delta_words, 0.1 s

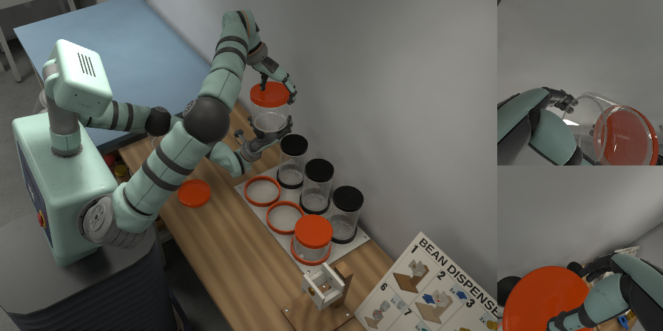R 65 762 945, -2 99 11, 88 7 -46, 69, tips 19 4 106, 18 85 103, 4 86 102. L 55 858 953, -4 -100 -5, -100 4 5, 81, tips 11 13 102, 19 -94 101, 4 -93 104. Base. Camera 1173, 0 74 67, 100 0 0

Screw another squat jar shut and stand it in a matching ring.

R down 4 away 1 tipnear 1 tipright 1 open 12t494458476i500524487m500523491 L right 2 up 4 tipleft 2 close 2t502460501i498526505m500518501 B500500500
